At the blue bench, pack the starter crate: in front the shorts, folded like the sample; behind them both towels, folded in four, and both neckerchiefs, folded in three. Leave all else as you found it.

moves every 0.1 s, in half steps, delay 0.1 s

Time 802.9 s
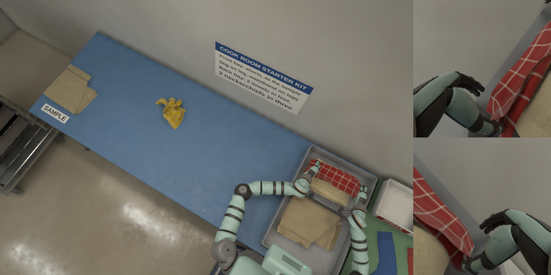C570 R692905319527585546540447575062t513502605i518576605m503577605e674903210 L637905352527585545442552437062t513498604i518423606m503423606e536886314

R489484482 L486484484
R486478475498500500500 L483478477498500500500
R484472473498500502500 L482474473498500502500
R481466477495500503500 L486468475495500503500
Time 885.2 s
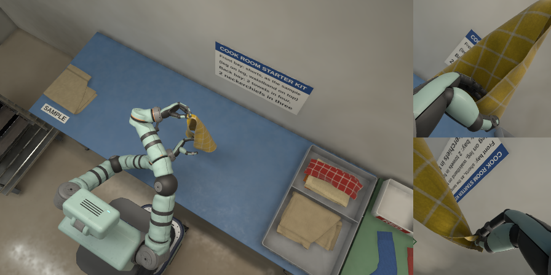C570 R475775374590496456544498590000t513541603i520545606m504535603e452784305 L479836360599500485485499401042t513488604i517433605m503433605e371876350

hold
hold
hold
hold
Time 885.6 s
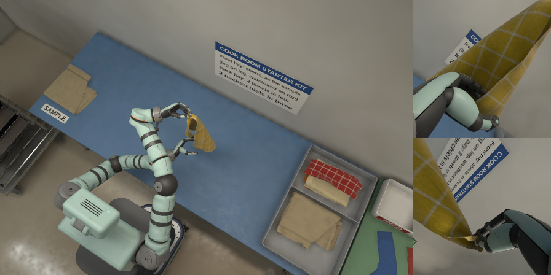C570 R475775374590496456544498590000t513541603i520545606m504535603e452784305 L479836360599500485485499401042t513488604i517433605m503433605e371876350

hold
Lt500499501i500501500m500501501
Lt500495501i500505500m500504501
Lt500495500m500505500
Lt500495500i500505500m500506500
Lt500495500i500506500m500506500
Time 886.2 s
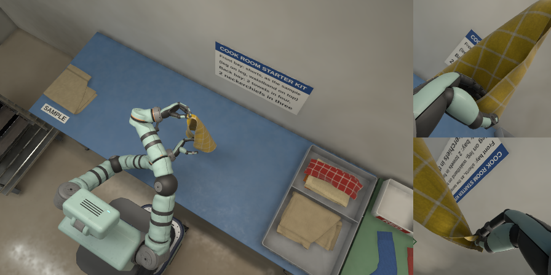C570 R475775374590496456544498590000t513541603i520545606m504535603e452784305 L479836360599500485485499401034t513484605i517437605m503437605e371876350

Lt500496500i500506500m500505500
Lt500496500i500506500m500506500
Lt500495500i500506500m500506500
Lt500495500i500506500m500506500
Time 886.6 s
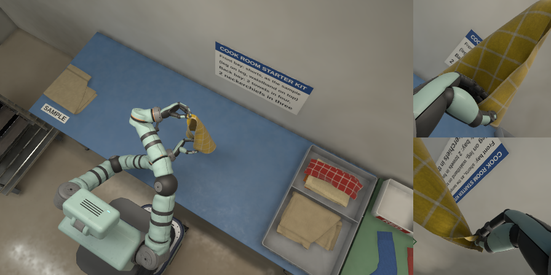C570 R475775374590496456544498590000t513541603i520545606m504535603e452784305 L479836360599500485485499401023t513479605i517444606m503444606e371876350

Lt500495500i500506500m500506500
Lt500495500i500506500m500506500
Lt500495500i500506500m500506500
Lt500495500i500506500m500506500
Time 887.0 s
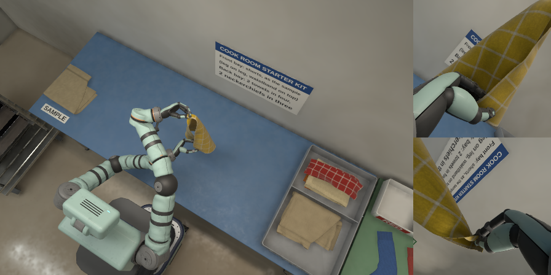C570 R475775374590496456544498590000t513541603i520545606m504535603e452784305 L479836360599500485485499401008t513473605i517452606m503452606e371876350

Lt500495500i500507500m500506500
Lt500495500i500507499m500506500
Lt500494500i500507498m500506499
Lt500494499m500506499
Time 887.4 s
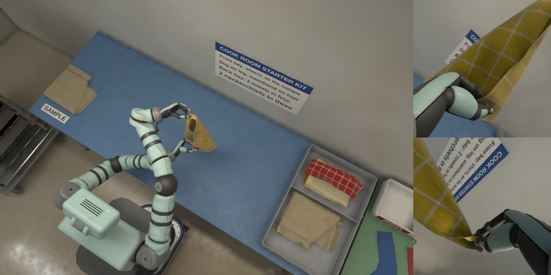C570 R475775374590496456544498590000t513541603i520545606m504535603e452784305 L479836360599500485485499401000t513469605i518457606m503457606e371876350

Lt500492499
Lt501486496i499509497m501505498
Lt503473488i497517492m501509495
Lt505462478i496525485m502514491
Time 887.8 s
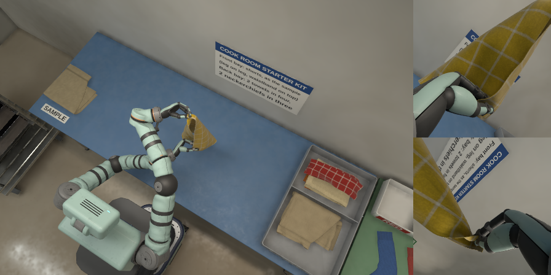C570 R475775374590496456544498590000t513541603i520545606m504535603e452784305 L479836360599500485485499401000t513468606i519458605m504460606e371876350

Lt505461477i495525485
hold
Lm501509494
Li495525485
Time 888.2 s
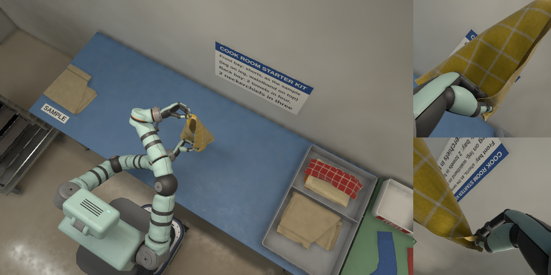C570 R475775374590496456544498590000t513541603i520545606m504535603e452784305 L479836360599500485485499401000t513466605i519459605m504466603e371876350

hold
hold
hold
hold
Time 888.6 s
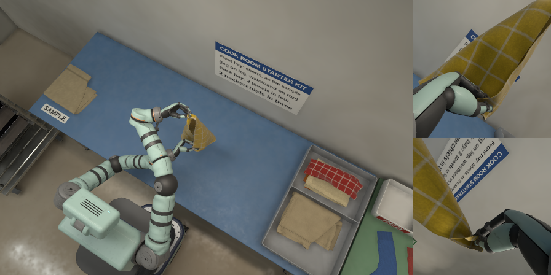C570 R475775374590496456544498590000t513541603i520545606m504535603e452784305 L479836360599500485485499401000t513466605i519459605m504466603e371876350

hold
hold
hold
hold
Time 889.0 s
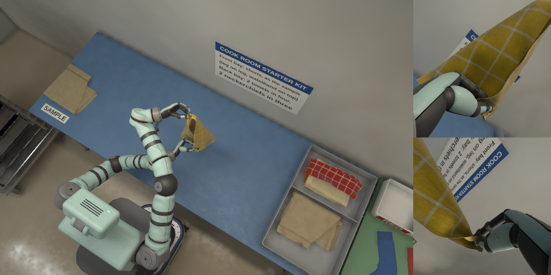C570 R475775374590496456544498590000t513541603i520545606m504535603e452784305 L479836360599500485485499401000t513466605i519459605m504466603e371876350

hold
hold
hold
hold
hold
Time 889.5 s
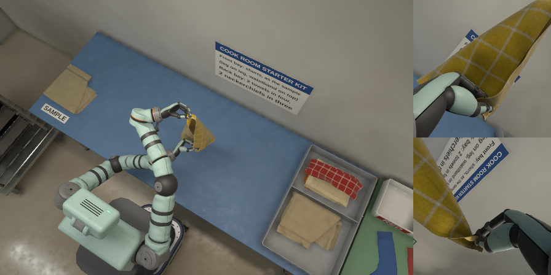C570 R475775374590496456544498590000t513541603i520545606m504535603e452784305 L479836360599500485485499401000t513466605i519459605m504466603e371876350

hold
hold
hold
R503498494501498504500 L492496499502500502500
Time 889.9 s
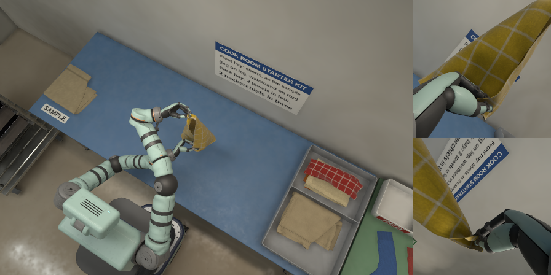C570 R475775374590496456544498590000t513541603i520545606m504535603e452784305 L479836360599500485485499401000t513466605i519459605m504466603e371876350

R505498491504496511500 L484492499501500506500
R510498487505492517500 L473490502500500510500
R514500486507490521500 L467488503502500510500
R515500484506490523500 L467488505502500512500
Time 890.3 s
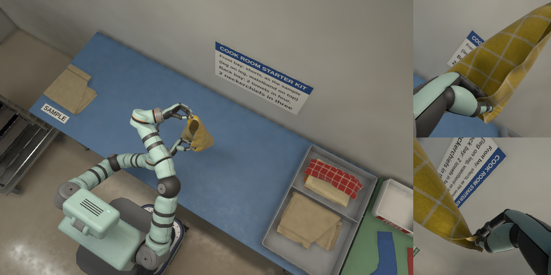C570 R477776373592507461539500592000t513541603i520545606m504535603e456782303 L475835361599505485485499401000t513466605i519459605m504466603e369875352

R515500484506488523500 L467486505502500512500e480484525
R514500486508488524500 L469486505502500512500
R514502486508490526500 L469486505504500515500
R514502486506490523500 L469486505504502515500
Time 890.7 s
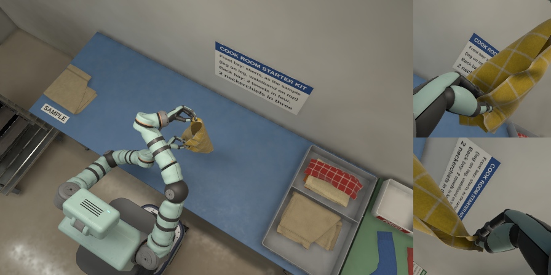C570 R481777370591528470530501595000t513541603i520544606m504535603e465779297 L467833363597517485485500401000t513466605i519459605m504466603e364872357

R514502486506488523500 L470486508502500512500
R514502488506490523500i495473485 L472486508502500512500
R512502488506490525500 L473486506502500512500
R510502487506488525500 L474486508502500512500
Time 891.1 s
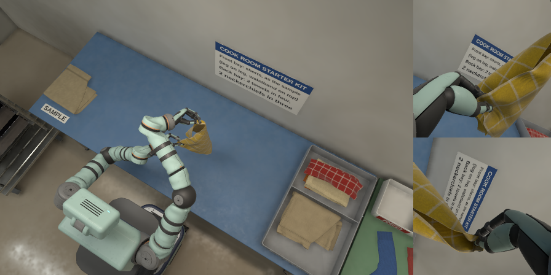C570 R484779369588543478523502597000t513541603i519544606m504536604e471779293 L461831365596525485485500401000t513466605i519459605m504466603e362870360

R510502487508488524500 L474484510502500512500
R510504489508490524500 L476486510502500514500e489474520
R510504489506490523500 L478486509502500514500e489472520
R507504491506490523500 L480484511502500512500
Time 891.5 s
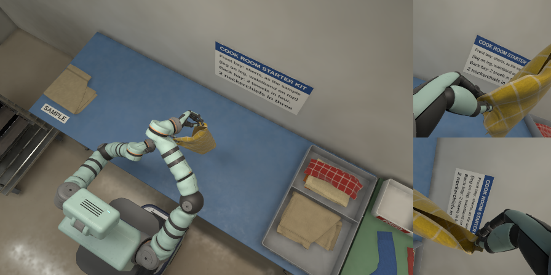C570 R486781367579561490513500599000t513540603i519544606m503537604e479780287 L455829368592536486485500401000t513465605i519459605m504466603e359864365

R505504491506490523500 L482484511504502513500
R503504492508488524500 L482484511508506513500
R503504492511486522500 L482484513512510514500
R503506492511486520500 L484484514516512515500
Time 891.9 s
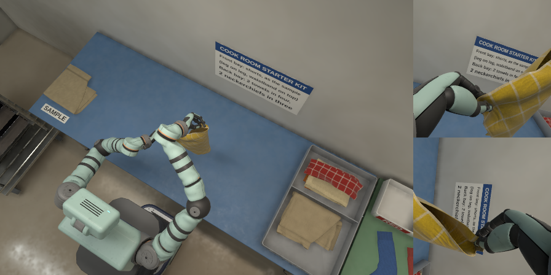C570 R487783366569573499506496600000t513540603i519544606m503537604e484781284 L452827370588545485482503402000t513465605i519459605m504466603e357860367

R501506492509486518500 L486484514518514515500
R501506492509486518500 L485482516518514515500
R501506492511486520500 L483482516518514515500
R502506490511486520500 L486484514518514515500
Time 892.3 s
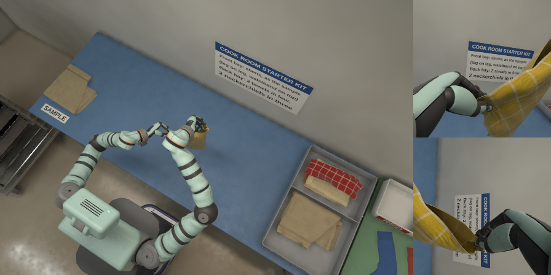C570 R488785365557581512496488599000t513540603i519544606m503537604e491785279 L448824374580557483471513405000t513465605i519459605m504466603e353853371

R502508490511486518500 L488482512518514515500
R501510492511486518500 L488482514518514515500
R501510492511486520500 L488482514516514515500
R501508492511486520500 L488482514516514515500
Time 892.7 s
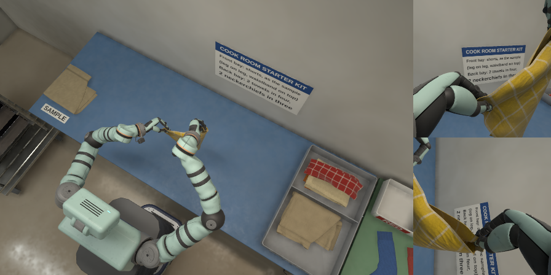C570 R488788364543587524488479597000t513540603i519543606m503537604e497790274 L445821378571568483459521411000t513465605i519459605m504466603e349847374

R501508492511486518500 L488482514518516515500
R500510490511486518500 L489482517518514515500
R500510490511486520500 L490482515518514515500
R499510492509486520500 L492482515518514515500
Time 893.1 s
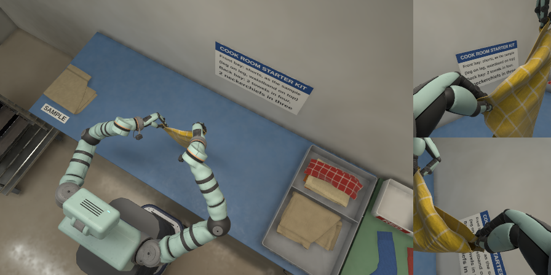C570 R488791363525589537481467592000t513540603i519543606m503537604e504798268 L443818382559579485445527421000t513464605i519459605m504466603e348839375

R499512492509486518500 L491482517518514515500
R499512492511486518500 L491482517518514515500
R497512491511486520500 L493482517518514515500
R498512490511486520500e515530480 L494480515518514513500
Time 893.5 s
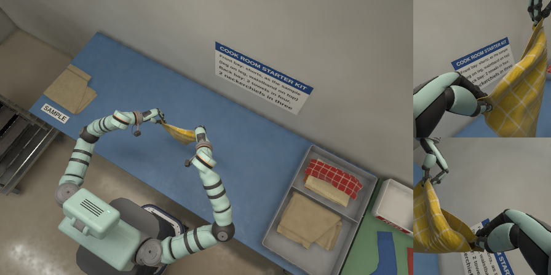C570 R487793362511589545477458588000t513540603i519543606m503537604e507803264 L441815386550586490435529430000t513464605i519459605m504466603e348835376

R500512490511486518500e514528478 L496482515518514513500
R497514491511486518500 L495480517518514515500
R495514491511484520500 L495482517518514515500
R495514491511484520500 L497482518518514515500
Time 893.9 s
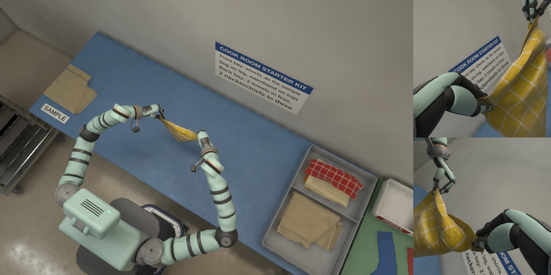C570 R487797361493585552475448581000t513540603i519543606m503537604e511809259 L440812390539592497424530442000t513464605i519459605m504466603e350829376

R495516491509486518500 L499482520518514515500
R495514491509486518500 L499480518518514515500
R495514491511486520500 L499480518518514515500
R495512493510488516500 L500484514515510510500
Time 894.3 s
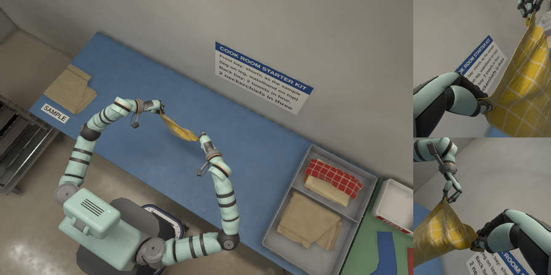C570 R486800359475578557474438574000t513540603i519543606m503537604e513817256 L440809395528596506415528455000t513464605i519459605m504466603e353823375

R495508495506492511500 L500488510511506508500
L497492506505504505500
hold
hold
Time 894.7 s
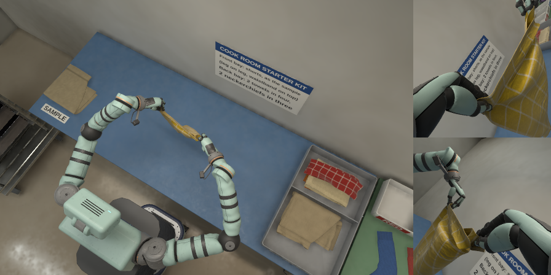C570 R485802359467574559475433570000t512540603i519543606m503537604e514823255 L441807397523597511412526461000t513464605i519459605m504466603e356820374

hold
hold
hold
hold
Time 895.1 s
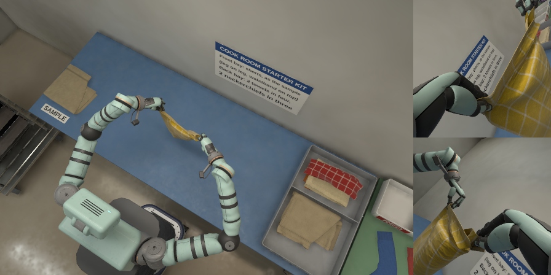C570 R485802359467574559475433570000t512540603i519543606m503537604e514823255 L440807397523597511412526461000t513464605i519459605m504466603e356820374

R494496499
hold
R496498499 L494496499
hold
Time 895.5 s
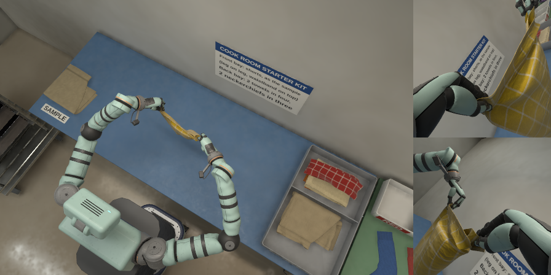C570 R485802359467574559475433570000t512540603i519543606m503537604e513823256 L440807397523597510412526461000t513464605i519459605m504466603e356820374

hold
hold
hold
hold
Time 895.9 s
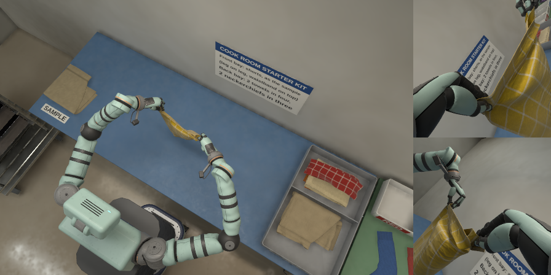C570 R485802359467574559475433570000t512540603i519543606m503537604e513823256 L440807397523597510412526461000t513464605i519459605m504466603e356820374

hold
hold
hold
hold
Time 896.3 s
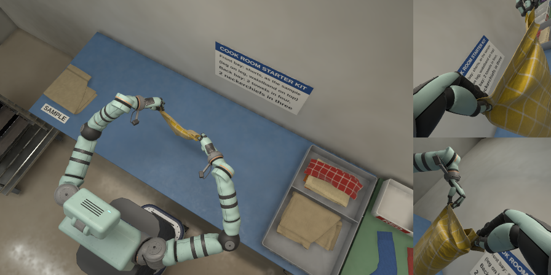C570 R485802359467574559475433570000t512540603i519543606m503537604e513823256 L440807397523597510412526461000t513464605i519459605m504466603e356820374

hold
hold
hold
hold
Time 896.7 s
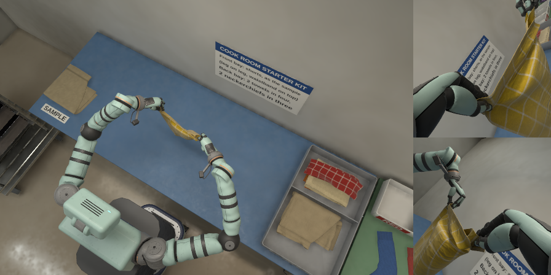C570 R485802359467574559475433570000t512540603i519543606m503537604e513823256 L440807397523597510412526461000t513464605i519459605m504466603e356820374

hold
hold
hold
hold
hold
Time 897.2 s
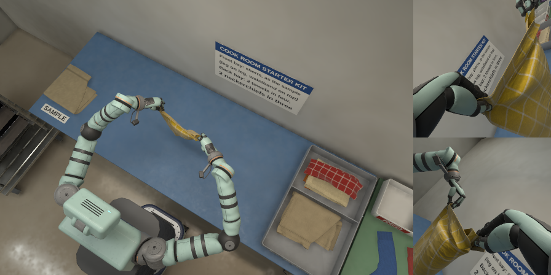C570 R485802359467574559475433570000t512540603i519543606m503537604e513823256 L440807397523597510412526461000t513464605i519459605m504466603e356820374

hold
hold
R496496497499502506500
R496498497496508512500
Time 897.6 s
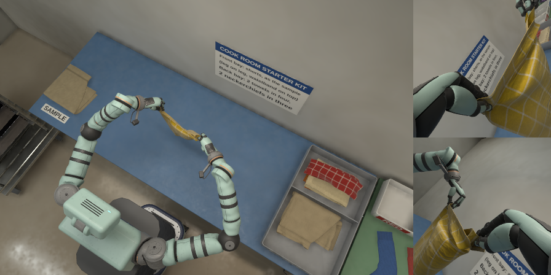C570 R485802359467574559476433571000t512540603i519543606m503537604e513823256 L440807397523597510412526461000t513464605i519459605m504466603e356820374

R498498498494514515500 L496496497500498500500
R498498498493518519500 L494496497
R496500497492520523500 L494496497502498500500
R496500497492520523500 L494496497500496500500
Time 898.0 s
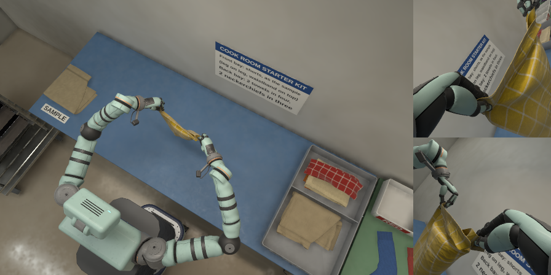C570 R485803359464572559493435576000t513540603i519543606m503537604e514821253 L440807397523597511412526460000t513464605i519459605m504466603e356820374

R498498498492520523500
R498500500492520523500 L494496497500498500500
R498500500492520523500 L494494497502498500500
R496500497491518521500 L496494499502498500500
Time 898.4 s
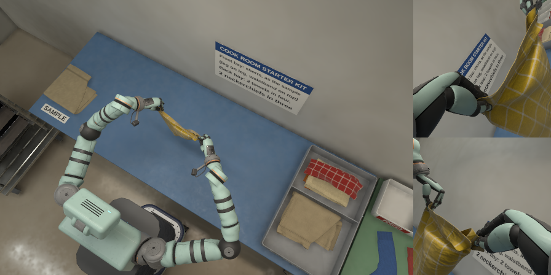C570 R485803359460569560516441579000t513540603i519543606m503537604e514816249 L440806397523597511413526458000t513464605i519459605m504466603e355819375

R498498498490518523500 L496496499500496500500
R498498498490518525500
R498498498490514525500 L494496497500498500500
R498500500488512524500 L494496497500498500500
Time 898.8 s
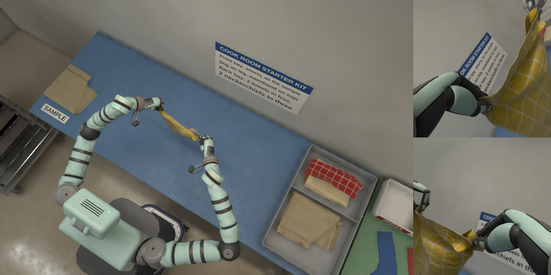C570 R485804359455566561538453580000t513541603i519543606m503537604e513813247 L439806397523597512414526456000t513464605i519459605m504466603e355819375

R498500500488512526500 L494496499500498500500
R498498500488512526500 L496496499500498500500
R498498498488510526500 L496496497500498500500
R498498498488510526500 L494496497500498500500
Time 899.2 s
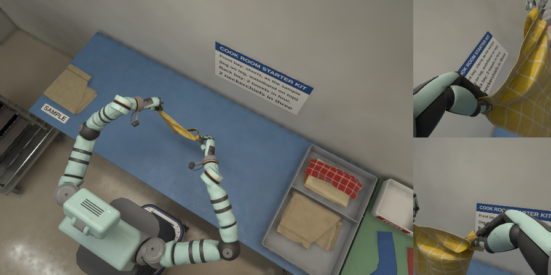C570 R485804359448562559551468580000t513541603i519543606m503537604e513812247 L439806397522597512415525454000t513464605i519459605m504466603e355819375

R498498498488512526500 L494494497500498500500
R498500498490512527500 L496494497500498500500
R498500498490512527500 L496496497502498500500
R498498500488510526500 L496496497502498500500
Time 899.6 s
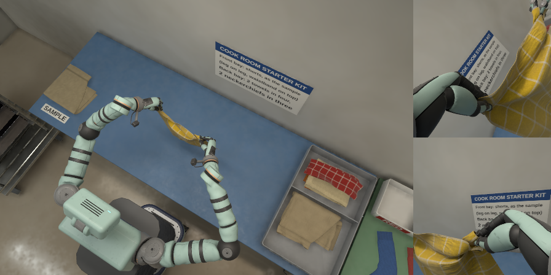C570 R485804359441556558563487577000t513541603i519543606m503537604e513810248 L438806397522597512415525453000t513464605i519459605m504466603e354818375

R498498500488510526500 L494496497500496500500
R498500498488510526500
R498500498488512524500 L496496497500498500500
R498500498488512524500 L496496497
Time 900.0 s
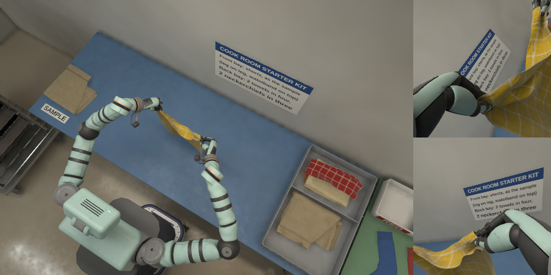C570 R485805359435549558569507572000t513541603i519543606m503537604e512809248 L438805397522597513416525451000t513464605i519459605m504466603e354818375

R496500497488510526500 L494496497500498500500
R496500499486508526500
R498498500484506526500 L496496499500498498500
R498500500482506524500 L496496499
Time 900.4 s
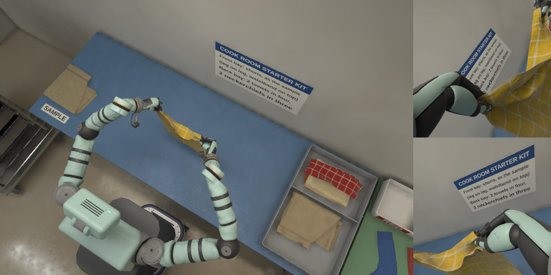C570 R485805359430541558571529565000t513541603i519543606m503537604e512808249 L438805396522597513417526450000t513464605i519459605m504466603e354818375

R498500500482506524500 L496496497500498500500
R498500498482504525500 L494496497
R498500498482504525500 L494496497500498500500
R498500498482504524500
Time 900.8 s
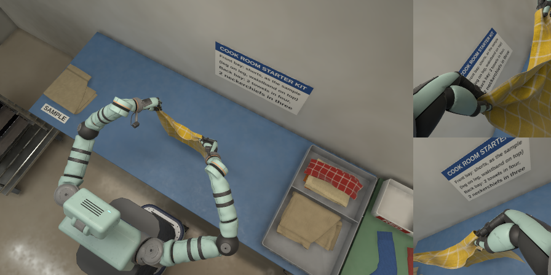C570 R485806359425535556565551557000t513541603i519544606m503537604e511807252 L438805397522597514418526449000t513464605i519459605m504466603e354817375

R496500497482504524500 L496496497500498500500
R498502500482506524500
R498502500482506524500 L496494497500498500500
R496502497482504525500
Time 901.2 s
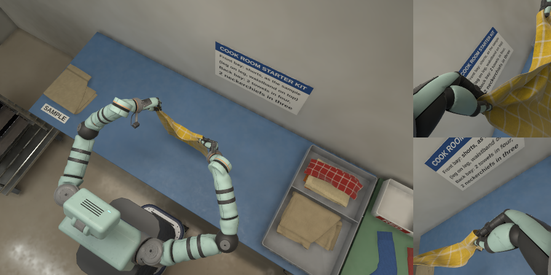C570 R485806359421528554556569546000t513541603i519544606m503537604e511806254 L437805396522597514419526448000t513464605i519459605m504466603e353817375

R498500498484504526500 L494496499500498500500
R500502500482504524500
R498502500482504524500 L496496497500498500500
R496502497482504524500
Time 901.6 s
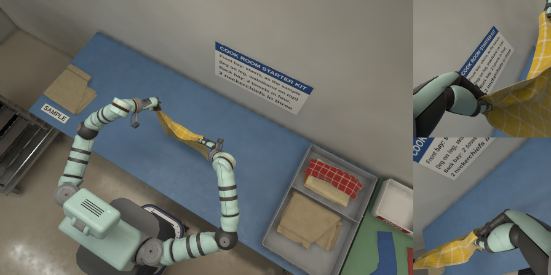C570 R485807359418520553542584534000t513541603i519544606m504536604e510806257 L437805397521597514419526447000t513464605i519459605m504466603e353817375

R496500497487504520500 L496496497500498500500
R496498497490502515500
hold
R498498500
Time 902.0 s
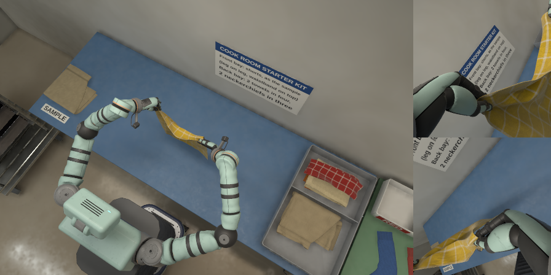C570 R485807359417514553531592525000t513541603i519544606m503536604e510806259 L437804396521597514420526446000t514464605i519459605m504466603e353816375

R498498500
hold
hold
hold
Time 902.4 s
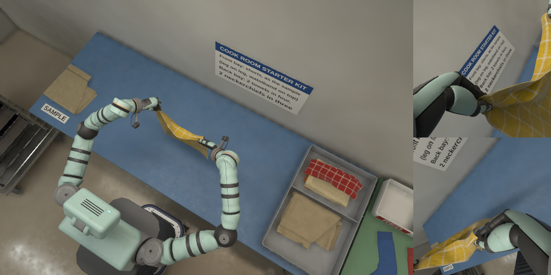C570 R485808359417514553531592525000t513541603i519544606m503536604e510806259 L437804396521597514420526446000t514464605i519459605m504466603e353816375

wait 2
L496496497502500500500
R496502499502502502500 L499492496504504503500
R496510501504502503500 L501484496507510505500
R497516504504500503500 L505476493513514508500
R497520506506500503500 L507470491519518511500
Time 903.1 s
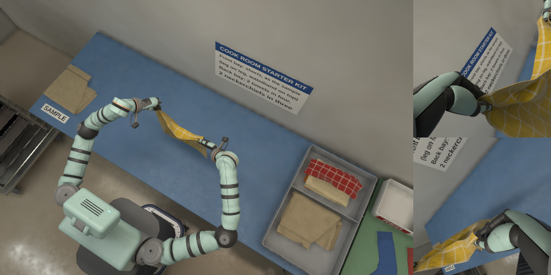C570 R485809360417512554530592526000t513541603i519544606m503536604e510807259 L437802396519597517416525451000t513464605i519459605m504466603e354815374

R495522505507500505500 L507470491520522513500
R495522505507500505500e504516499 L505470491518522513500
R495522507507500505500 L505470491518522513500
R493520507508500503500 L505472491519522511500
